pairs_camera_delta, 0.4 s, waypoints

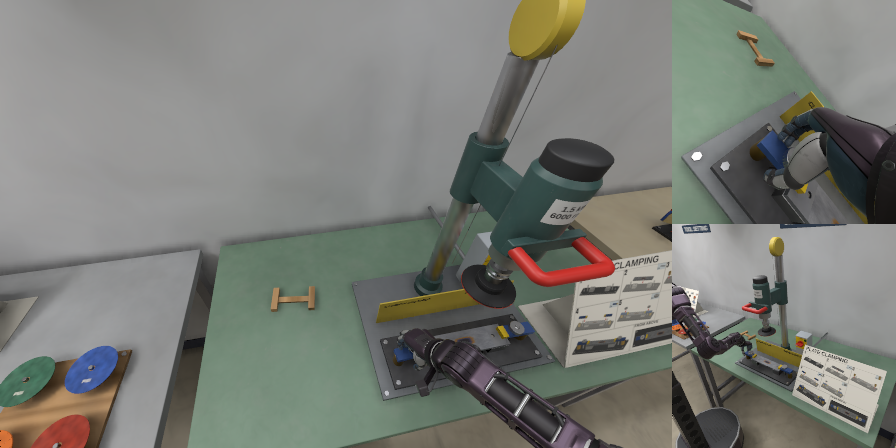R 186 332 677, 1 73 69, -42 -62 66, 42, tips 12 11 104, 20 66 105, 5 66 105, -8 33 56, -18 33 50. Base. Camera 790, 0 -73 -69

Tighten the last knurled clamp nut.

position x=+38 y=-29 z=+33 rotation rx=-0.1 ry=-0.1 rz=+0.2 grip=-2 thumb thumb_x=+0 thumb_y=+1 thumb_z=+0 index index_x=+0 index_y=+0 index_z=+0 middle middle_x=-1 middle_y=-2 middle_z=+0 ring ring_x=+0 ring_y=+0 ring_z=+0 little little_x=+1 little_y=+0 little_z=+0 | base forward=+0 left=+0 turn_left=+0.0
